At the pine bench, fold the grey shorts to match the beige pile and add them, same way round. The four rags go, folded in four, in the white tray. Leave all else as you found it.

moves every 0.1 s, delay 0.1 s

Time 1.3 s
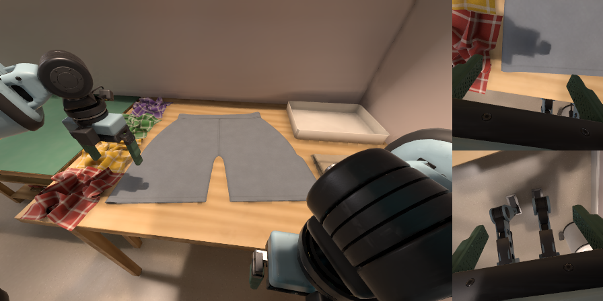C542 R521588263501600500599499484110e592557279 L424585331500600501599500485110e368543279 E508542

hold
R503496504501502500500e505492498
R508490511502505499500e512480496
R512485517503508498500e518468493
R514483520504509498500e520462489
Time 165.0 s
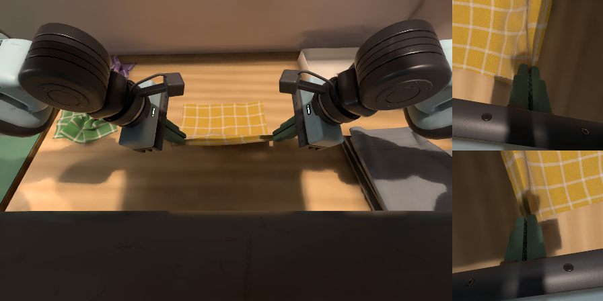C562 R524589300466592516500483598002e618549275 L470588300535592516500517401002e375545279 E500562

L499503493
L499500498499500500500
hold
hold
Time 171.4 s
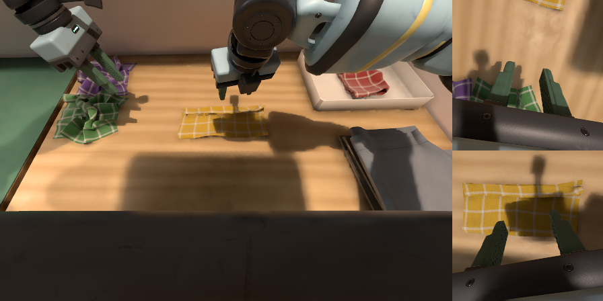C562 R500581327492594533597500523056e580536298 L431574329526597499500500400033e369539272 E500562

Re494499501 L497500497e497498497
hold
R501499500500500500500
R500501499
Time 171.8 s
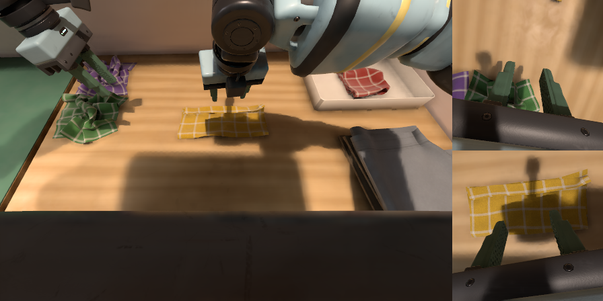C562 R497581326495594534599500515056e576534298 L428574327525597501500501400033e366538269 E500562

hold
R499502500500500500497
R498512501500502500500
R496524502500504500500
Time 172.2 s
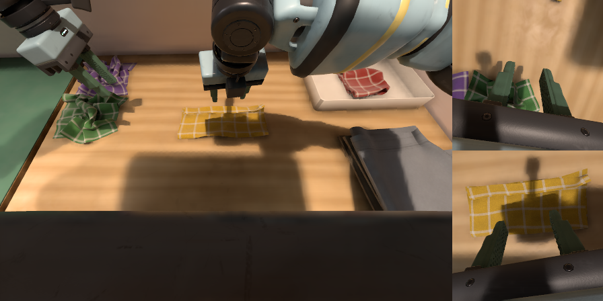C562 R497582326495594534599500514053e576535299 L428574327525597500500500400033e366538269 E500562

R495530503500505500500
R495530504500505500497
R495530503500505500500
R495528502500504500500
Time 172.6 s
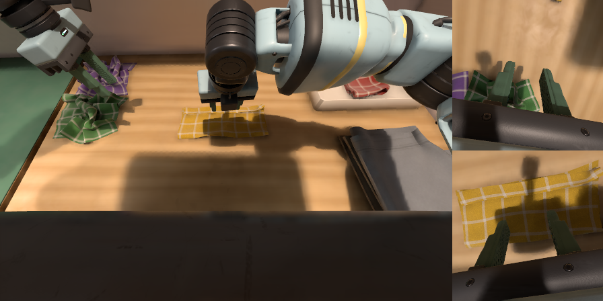C562 R495593327498594534600500508050e573541300 L428574327525597500500500400033e366538269 E500562

R497523501500503500500e496510500
R499517500e498506500
R500514500
R500514500
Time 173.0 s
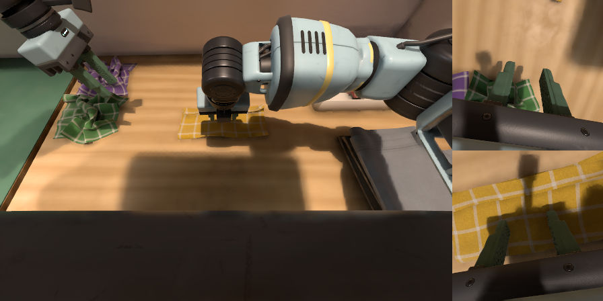C562 R494604327499594534600500504050e571547300 L428574327525597500500500400033e366538269 E500562

R500513501
R500513501
R500508500
R500503500
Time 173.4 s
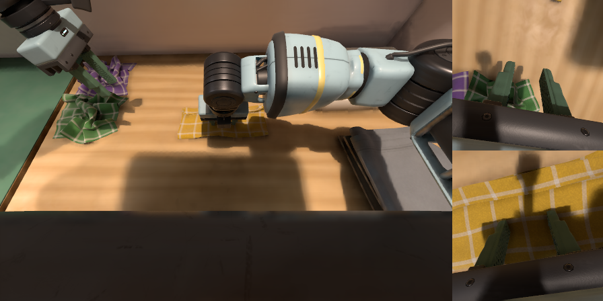C562 R493609328499594534600500504050e570550300 L428574327525597500500500400033e366538269 E500562

hold
hold
R500503500500500500490
R500503500500500500490
hold
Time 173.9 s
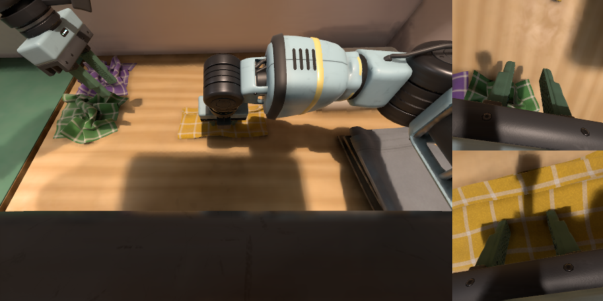C562 R493609328499594535600499504040e570550300 L428574327525597500500500400033e366538269 E500562

R500503500499500501503
R500503500499500501493
R501503500500500500490
hold
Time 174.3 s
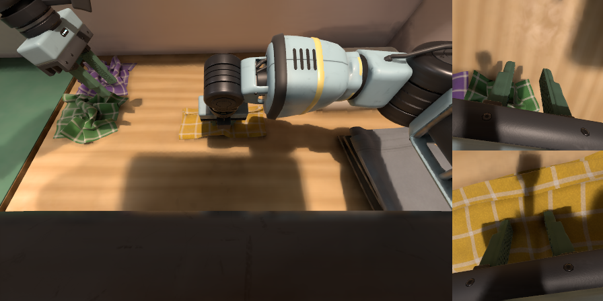C562 R493609328499594534600500504035e570550300 L428574327525597500500500400033e366538269 E500562

hold
R500503500499500500493
hold
hold
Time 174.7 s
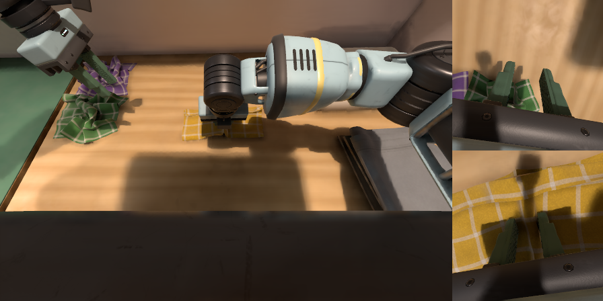C562 R493609328499594534600500504027e570550300 L428574327525597500500500400033e366538269 E500562

hold
R500503500500500500492
hold
hold
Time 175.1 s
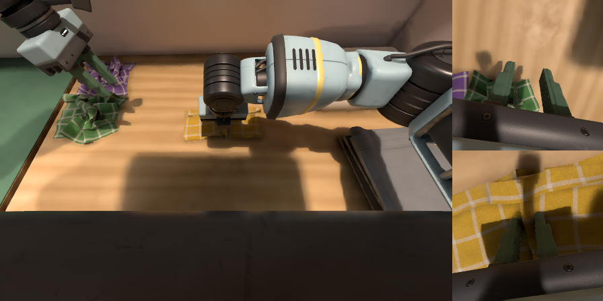C562 R493609328499594535600500504019e570550300 L428574327525597500500500400033e366538269 E500562

hold
R501503499499500500492
hold
hold
R500503500500500500495
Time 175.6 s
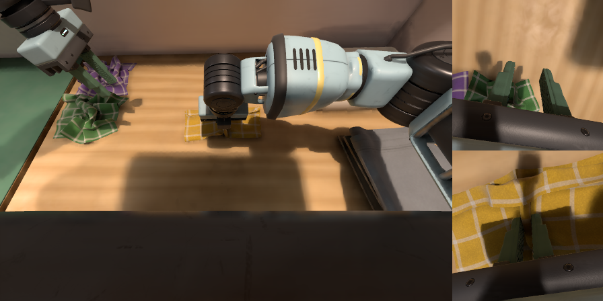C562 R493609327499594534600500504012e570550300 L428574327525597500500500400033e366538269 E500562

hold
hold
R501503500499500500495
R501503500499500500495
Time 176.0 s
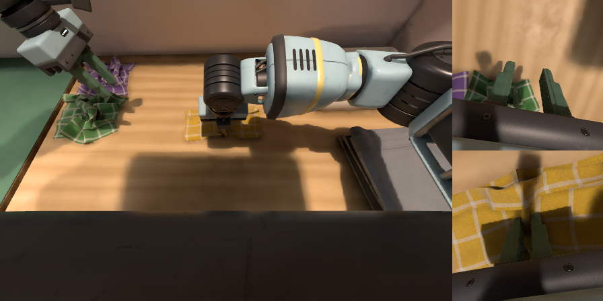C562 R493609327499594535600500504010e570550300 L428574327525597500500500400033e366538269 E500562

hold
R500503500500500500500
R500501500
R501490500
R500476500e501485501
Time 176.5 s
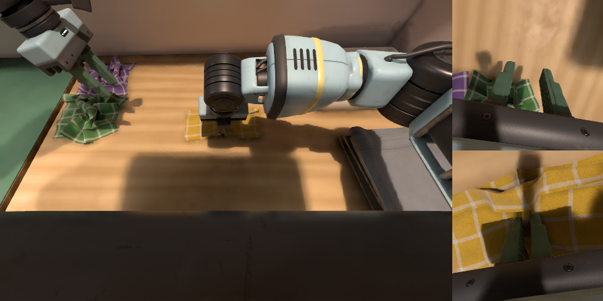C562 R493609327499594534600500504010e570550300 L428574327525597500500500400033e366538269 E500562

R500468500e501480501
R500467499e499481501
R500468499e500483500
R500468499e499484500
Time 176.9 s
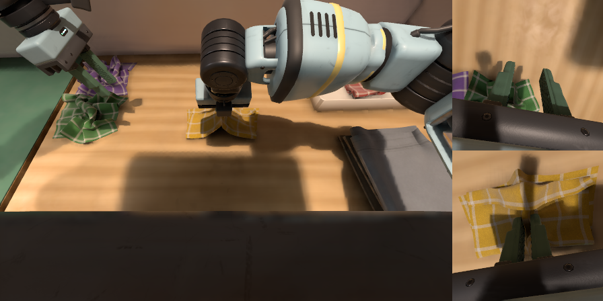C562 R494596327499594534600500504010e571542300 L428574327525597500500500400033e366538269 E500562

R500468500e501481499
R501470500
R504469504500500502500
R508472507500500504500
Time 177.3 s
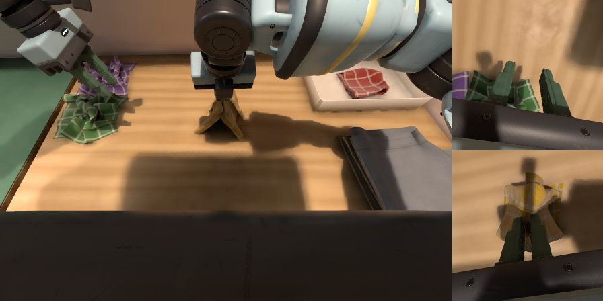C562 R494583328498594534600501504010e571535300 L428574327525597500500500400033e367538269 E500562

R512474510500500505500
R515476513500500505500
R517478514500500504500
R517481514500501503500
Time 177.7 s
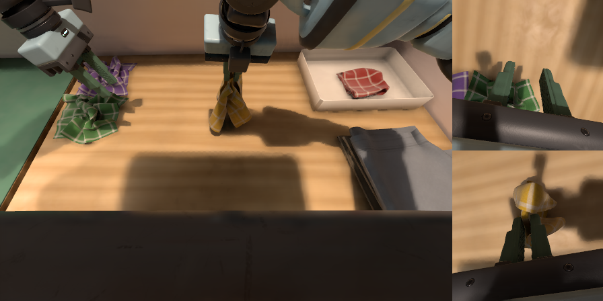C562 R499571332492594534600508504010e577532298 L428575327525597500500500400033e366538269 E500562

R511489509500501502500
R504496503
hold
hold
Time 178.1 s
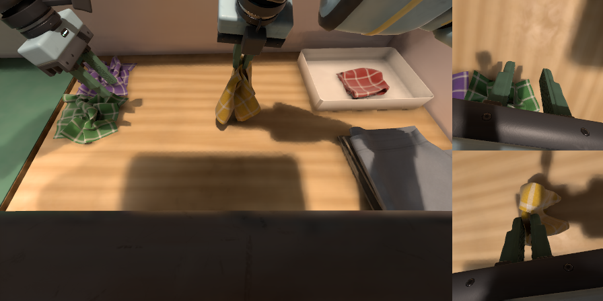C562 R503567335490593534599510503010e582531297 L428575327525597500500500400033e366538269 E500562

hold
hold
hold
hold
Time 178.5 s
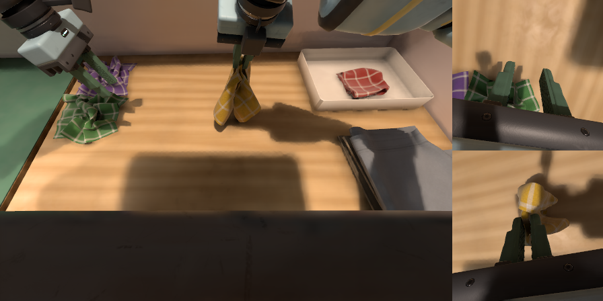C562 R503567335490593534599510503010e582531297 L428575327525597500500500400033e366538269 E500562

hold
hold
hold
hold
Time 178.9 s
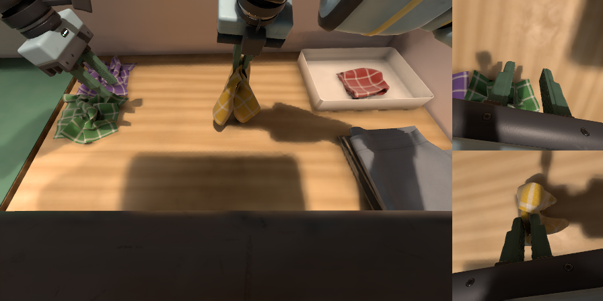C562 R503567335490593534599510503010e582531297 L428575327525597500500500400033e366538269 E500562

hold
hold
hold
hold
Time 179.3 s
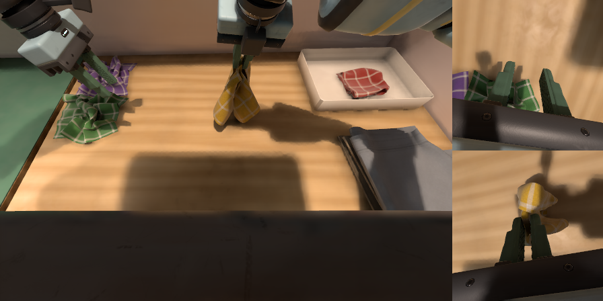C562 R503567335490593534599510503010e582531297 L428575327525597500500500400033e366538269 E500562

hold
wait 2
R496488491499500498500
R492475481498501496500
R490470475497501495500e483473499
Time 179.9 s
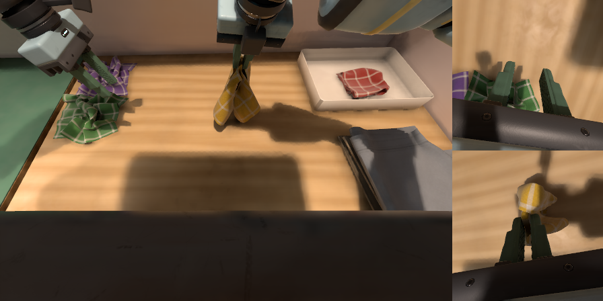C562 R502566334491594534600509503010e581530297 L428575327525597500500500400033e366538269 E500562

R490472474497501494500e482473498
R491473473496501495500e483475497
R492474472496501497500e487469493
R493476470496500498500e491472492
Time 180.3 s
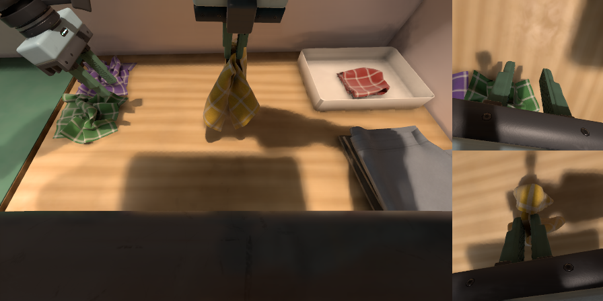C562 R498553323498595530600501501010e573518296 L428574327525597500500500400033e367538269 E500562

R493478470496500499500e493477492
R495487481497500500500e496486495
Re500495498
R500500500
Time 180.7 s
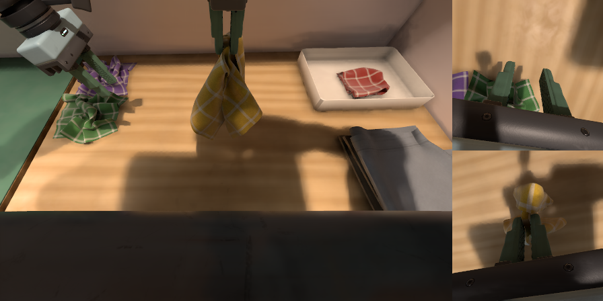C562 R496544312500597525600500500010e570508293 L428574327525597500500500400033e367538269 E500562

hold
hold
hold
hold
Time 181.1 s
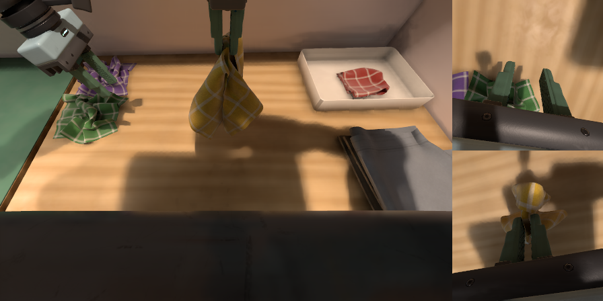C562 R496544312500597525600500500010e570508293 L428574327525597500500500400033e366538269 E500562

hold
hold
hold
hold
